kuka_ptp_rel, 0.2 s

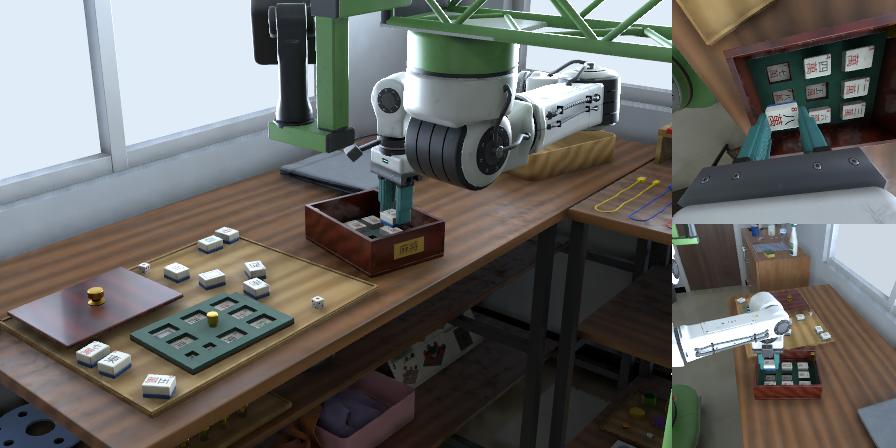R joints 97 89 -95 109 -93 86 -62, 636 -277 92, 0 0 -100, 96 -27 0, 39. Torso joints 313. Base. Camera -253 926 675, 61 -70 -38, -76 -65 -1

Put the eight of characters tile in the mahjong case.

PTP_REL {A1 -0.20, A2 -2.01, A3 -2.62, A4 -0.65, A5 -2.71, A6 -1.86, A7 -0.06}
GRIP(28.0)
